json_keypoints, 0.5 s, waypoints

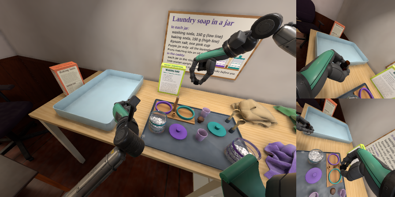R 402 -387 301, 0 0 -100, 97 26 0, 14, tips 15 30 124, 24 58 126, 6 59 125, -10 43 56, -22 42 51. L 476 -124 184, 63 -68 -39, -73 -68 1, 0, tips 16 -38 122, 18 -52 123, 6 -47 61, -10 -43 55, -22 -42 51. Base. Head -24 33. Camera 138 -35 505, 69 -34 -64, -40 -91 5
{"right": {"points": [401.4, -386.8, 420.8, 385.3, -391.3, 300.8, 417.8, -382.5, 300.8], "thumb": [15.4, 29.9, 124.2], "index": [24.3, 58.1, 125.7], "middle": [6.1, 58.9, 125.3], "ring": [-10.0, 43.0, 55.7], "little": [-21.9, 41.9, 50.8]}, "left": {"points": [401.0, -42.2, 230.8, 468.7, -130.4, 184.4, 483.3, -116.7, 184.2], "thumb": [16.1, -37.5, 121.6], "index": [18.1, -52.5, 122.6], "middle": [6.1, -46.5, 60.9], "ring": [-9.9, -42.9, 55.5], "little": [-22.2, -42.2, 50.6]}, "base": [0.0, 0.0, 0.000], "head": [-0.420, 0.574]}

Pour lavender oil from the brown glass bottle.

{"right": {"points": [400.2, -388.2, 420.7, 390.6, -390.8, 300.7, 410.5, -385.4, 300.7], "thumb": [17.5, 43.0, 120.4], "index": [21.6, 49.3, 122.6], "middle": [5.8, 54.2, 123.8], "ring": [-10.0, 42.6, 55.9], "little": [-21.1, 41.1, 51.3]}, "left": {"points": [400.0, -43.4, 231.2, 467.8, -131.4, 184.7, 482.4, -117.8, 184.6], "thumb": [18.4, -65.4, 107.6], "index": [20.4, -35.3, 114.1], "middle": [6.2, -45.3, 62.6], "ring": [-10.2, -42.5, 55.8], "little": [-21.8, -42.3, 50.7]}, "base": [-17.4, -15.9, -0.196], "head": [-0.417, 0.575]}
